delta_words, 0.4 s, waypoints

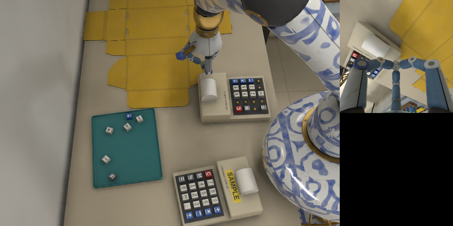R 64 853 624, -2 100 0, -17 0 99, 17, tips 0 -15 132, 15 8 133, -15 8 133. Base. Camera 974, -4 88 48, 100 4 0

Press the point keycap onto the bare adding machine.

R right 154 up 4 away 68 cw 7 tipright 1 close 15t500503498i494497496m506497496 B500500500
